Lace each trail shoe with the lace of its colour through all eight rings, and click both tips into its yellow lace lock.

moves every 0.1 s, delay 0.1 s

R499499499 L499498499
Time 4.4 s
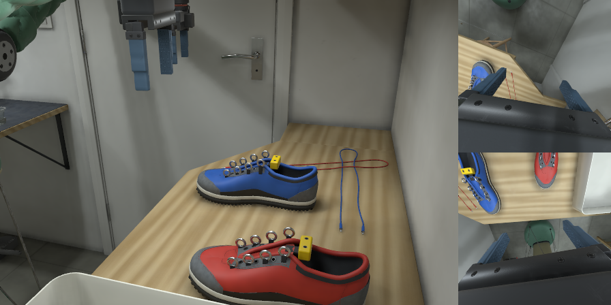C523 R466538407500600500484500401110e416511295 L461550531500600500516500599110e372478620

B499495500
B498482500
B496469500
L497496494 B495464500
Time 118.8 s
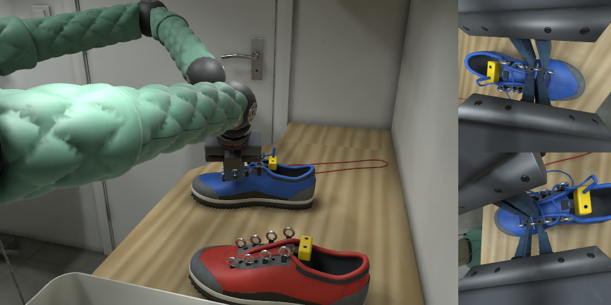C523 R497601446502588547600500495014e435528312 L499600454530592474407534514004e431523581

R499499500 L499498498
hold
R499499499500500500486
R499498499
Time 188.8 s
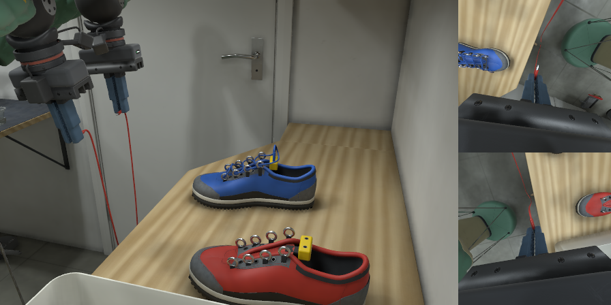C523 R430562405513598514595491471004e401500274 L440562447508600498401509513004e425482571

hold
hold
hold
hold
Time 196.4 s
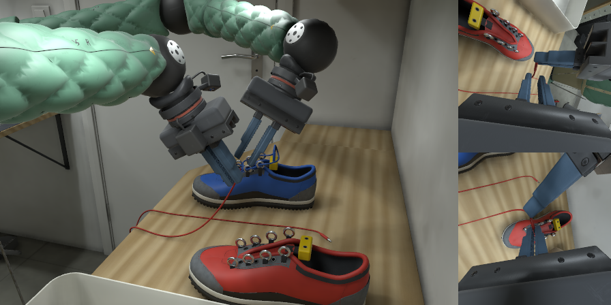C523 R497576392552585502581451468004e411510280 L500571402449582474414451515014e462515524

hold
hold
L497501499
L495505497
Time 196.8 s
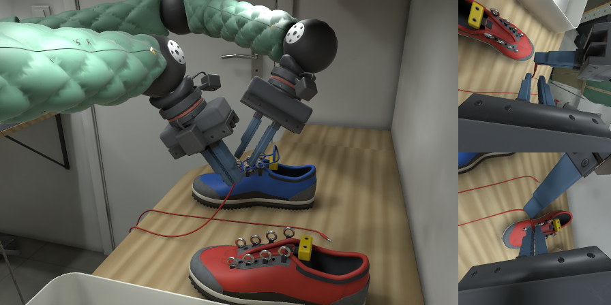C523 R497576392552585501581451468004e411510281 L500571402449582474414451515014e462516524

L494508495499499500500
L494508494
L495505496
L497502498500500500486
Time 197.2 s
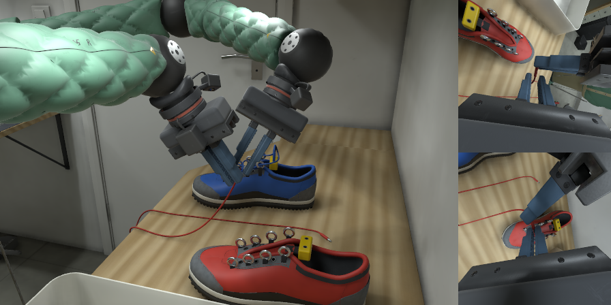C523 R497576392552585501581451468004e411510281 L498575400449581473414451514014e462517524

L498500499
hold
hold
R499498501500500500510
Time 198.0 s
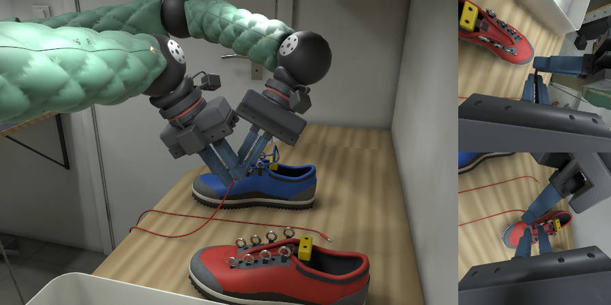C523 R497576392552585501581451468014e411510281 L498575399449581473414451514004e462518524

R497500495499500501500
R496503491499499503500 L499501502499500499500
R495511486499498505500 L499510504496501495500e500507504
R495521482499498507500 L500521507493501490500
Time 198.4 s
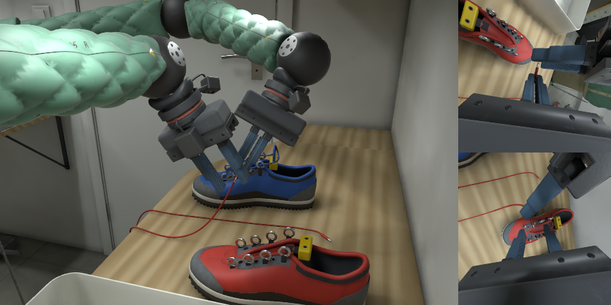C523 R496577389550587501583453470036e410510279 L498577400450582472413452515004e462518524

R495527483499498508500 L502530510491501485500
R495530485499498508500e501516497 L502538510488502482500
R496527487498498507500 L504540506486503481500
R498519491498498505500 L505536500487503483500
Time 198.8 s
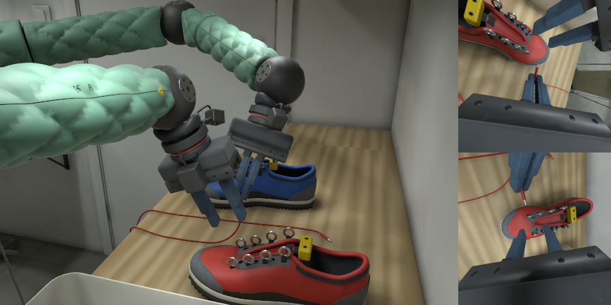C523 R494590382539592501589463473036e408516276 L499591403468586460406476524004e459524536

R498511495 L505528492489502485500e499523507
R498504498500500501500 L504519485491501489500
L502509486495500494500
L500503491
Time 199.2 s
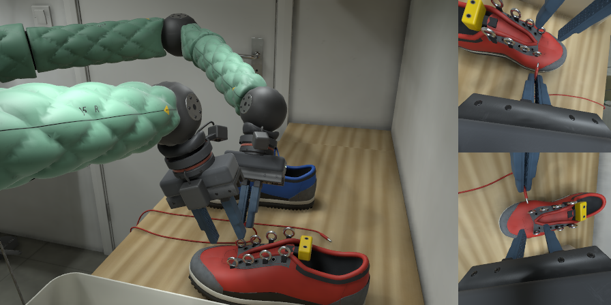C523 R494594380536593501590466475036e407518275 L501603399483583447404498528004e458532541

L500499497500500499500
L500499500
hold
hold
R500500501500500500478 L498499499
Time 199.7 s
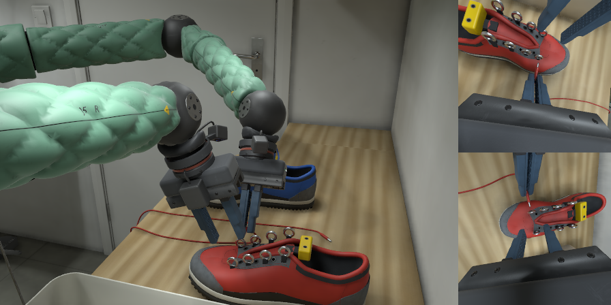C523 R494594380536593501590466475036e408518275 L502604397484583447404500528004e458533540

R501502502 L498499497500499500500
R502505504 L498499496
R503507505 L498499495499499500500
R504508505 L497499494499499500500
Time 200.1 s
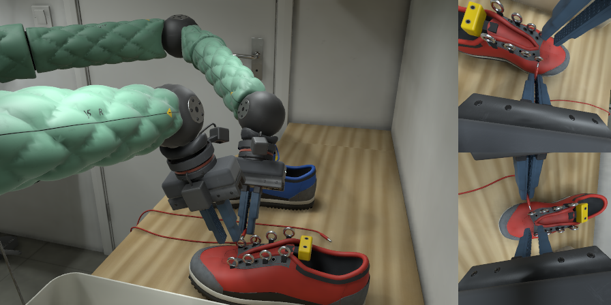C523 R495596381535594501591466475014e409519276 L501604396485583447404500527004e459533539

R504508505 L497498493
R504507505 L497498492
R503507505e509506508 L496498492
R502506503e508504508 L497498493
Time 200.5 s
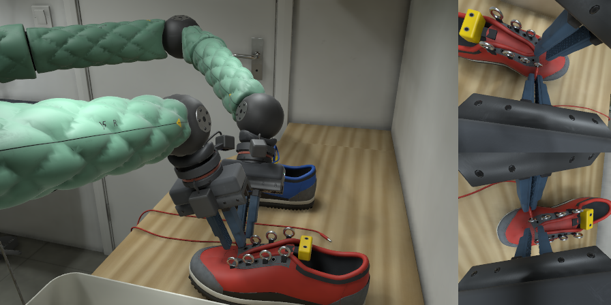C523 R497600383535594501591466475014e411522278 L500604393485583446404500527004e460533537

R502504502 L497498494
R501502501 L498499496
L499498498
hold
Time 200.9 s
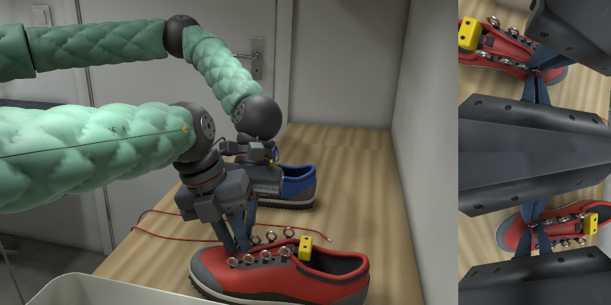C523 R498602384535594501591466475014e413522279 L500604390485583446404500527004e460533535

R499499500500500500486
hold
hold
hold
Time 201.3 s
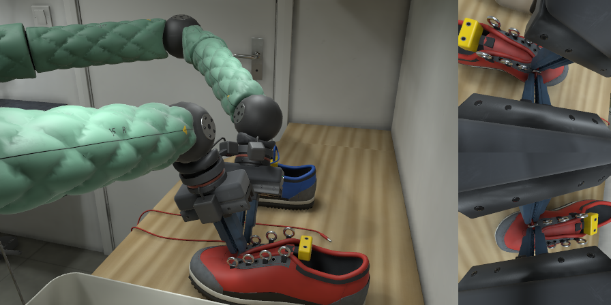C523 R498603384535594501591466475004e413522279 L500604390485583446404500527004e460533535

L499499500500500500510
R499498501
hold
hold
L499498501
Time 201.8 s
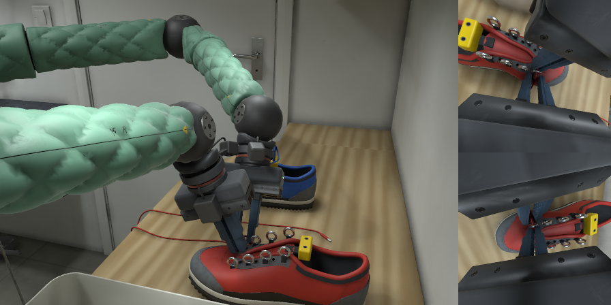C523 R498603384535594501591466475004e413522279 L500604390485583446404500527014e460533535

R498498499499500500500 L499497503
R498498497498501500500 L499495506500500500522
R497497495495502501500 L499493510
R496497494493502502500 L499491513
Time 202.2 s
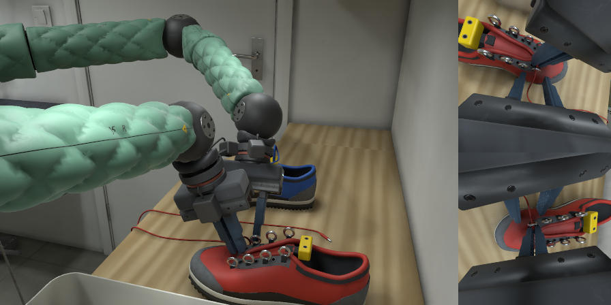C523 R498602383535594498590466474004e413521279 L500603392485583446404500527036e460533536

R496496495492503502500 L500490515
R497496495493503502500 L500490514
R498497497495502501500 L500492511
R499498498 L499494507
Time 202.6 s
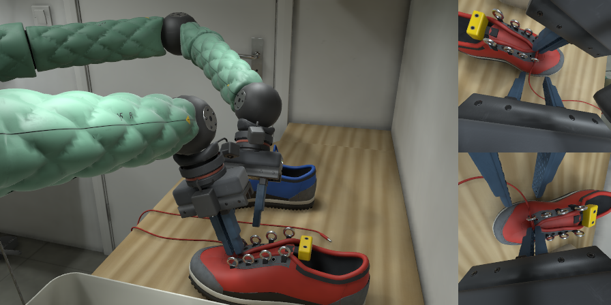C523 R497601380532594487590466475004e415518283 L500599398485583446404500527036e458532541

R499498499499500500500 L499496503
hold
L499499500
hold
R498499500499500500500
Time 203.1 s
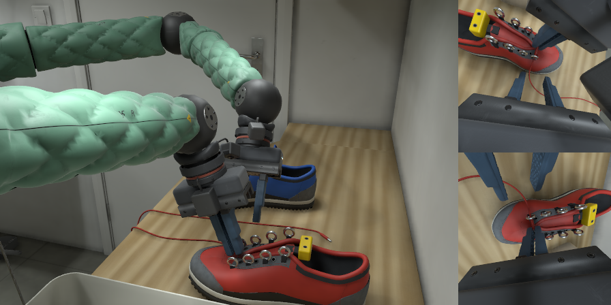C523 R497601380532594486590466475004e415517283 L500599399485583446404500527036e457531543

R498498500496501501500
R497496499493503502500
R496494497489505503500
R495492495486505504500 L500498501501500499500
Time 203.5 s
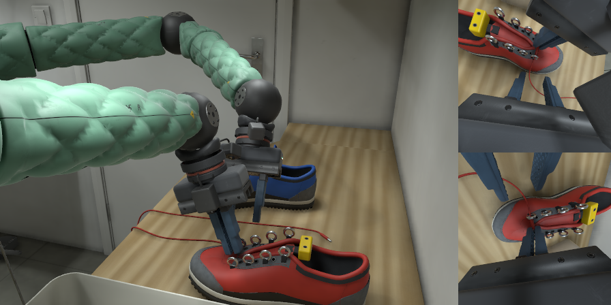C523 R496601380529593478591466475004e417516286 L500599399485583446404500527036e457531543

R494491494489504503500e511489519 L501495506502499497500
R493492493495502502500 L502492510504499494500
R493493493503499502500 L502490512506499491500e498480500
R493494496510497504500 L501487509507498489478e498475498
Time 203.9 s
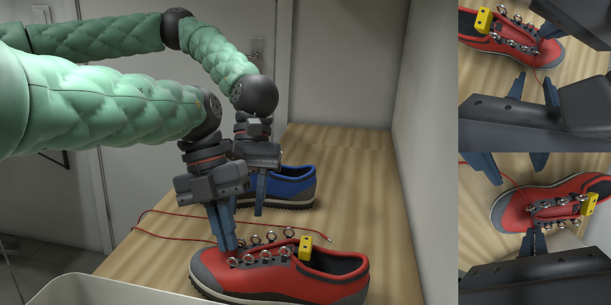C523 R494598377524591466591467475004e420510292 L501597402491586449404505526036e456528544

R494495499518495506500 L497485501508498488500
R495495502523493507500 L492486494509498488500
R497495502526492508500 L490485489509498488500
R500495502526493508500 L489485488508498488500
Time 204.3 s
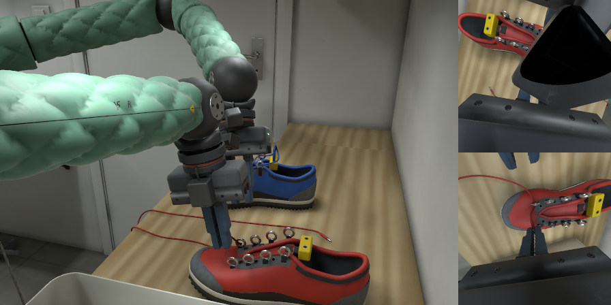C523 R492596377517598494595482476004e412516280 L500591402508591459405519524014e455515542

R501496502526493509500e485532479 L489485488508498488500
R501496502525492509500 L489487487507499490500
R501495501522493508500 L491491485505499493500
R501496500518495507500 L494497485503499496500
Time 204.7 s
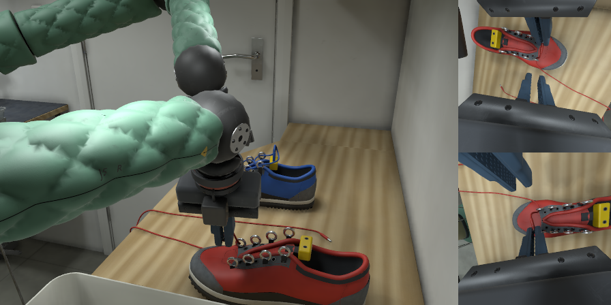C523 R492595378503595532599503484004e404529270 L495586396524592469409532525014e455502534

R501497501511497504500 L495501483e508499476
R500498502505499502500 L497503484500500499500
L497502488
L497501492
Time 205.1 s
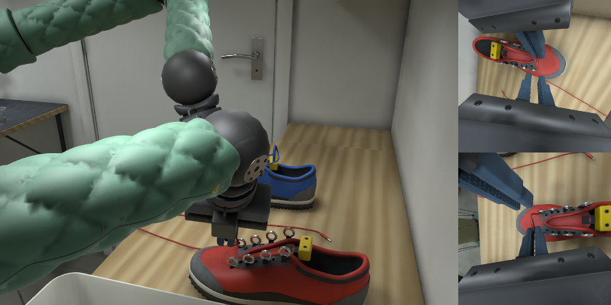C523 R493594378496589546599510489004e402536267 L494587389527592471409534525014e457499525

L498499496
hold
hold
hold
L500502499
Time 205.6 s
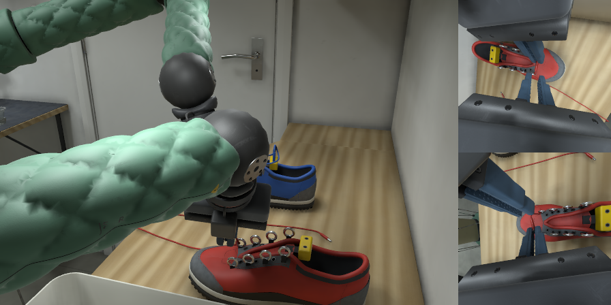C523 R493594378496589546599510488004e402536267 L493587387527592471409534525014e458499522

L501506497
L501510495499501500500
L501511494
L501508496
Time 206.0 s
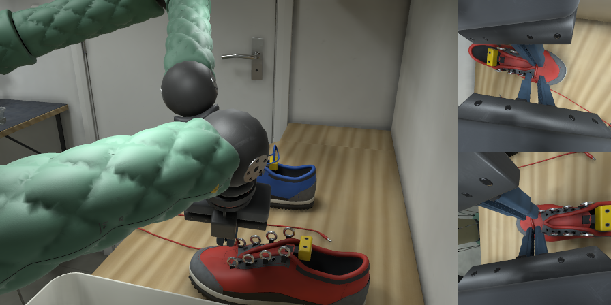C523 R493594378496589546599510488004e402536267 L494591385526592470410534525014e459501521

L500502498499500500500
L499499500
hold
L499499501500500500486
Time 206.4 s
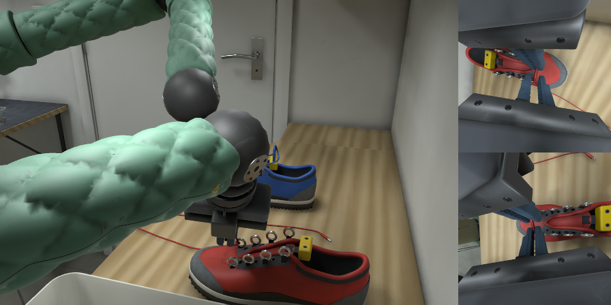C523 R493594378496589546599510488004e402536267 L495593384526592469410534525014e460503520

hold
hold
hold
R499498501500499500510
hold
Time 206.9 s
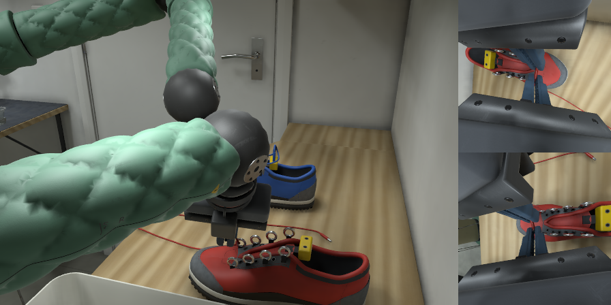C523 R493594378496589546599510488004e402536267 L495593384526592470409534525004e460503520

hold
hold
R499499500500501499522
R498499495500501498500
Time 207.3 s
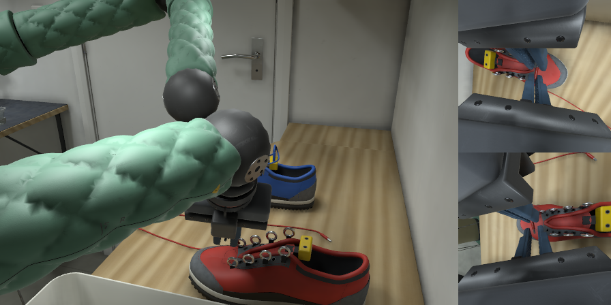C523 R493594378496589546599510489014e402536267 L495593384526592470409534525004e460503520

R497498489500501497500 L499499502501500500500
R495500482501503495500 L501501503505498499500
R494503478501504494500e483504486 L502504503508497498500
R494504480500503495500 L502507501508497497500
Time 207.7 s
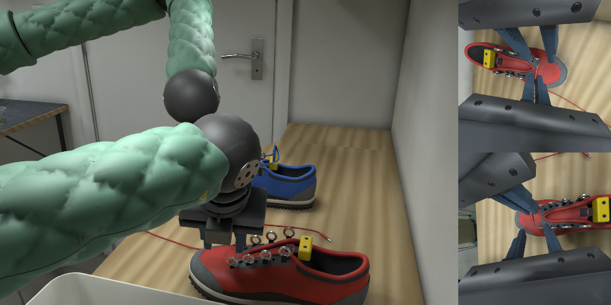C523 R492594373501589546599506487036e397537263 L495594385527592473409534525004e460502518

R496502488500502496500 L502509501506498498500
R498502495 L502509502504498499500
L502504501
hold
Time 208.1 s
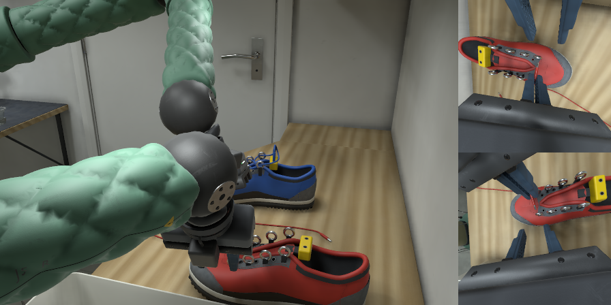C523 R490596366508588547599500483036e391537258 L496598385530594483409534525004e461500511

L499499501
hold
hold
R500499502500500500478 L500500500498501500500
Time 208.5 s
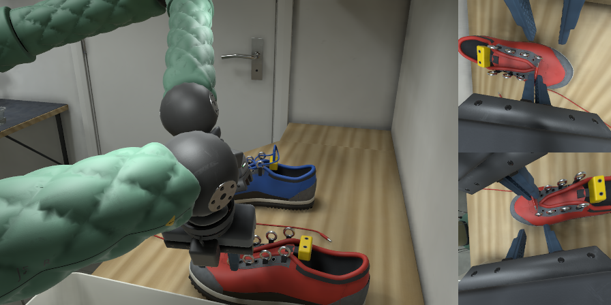C523 R490596366508588546599500483036e390537258 L496598384530594483409534525004e461500511

R501501503 L500501500497501501500
R502503505 L501503501496502501500
R502505506 L501503500494503501500
R503505507 L500504498492503502500
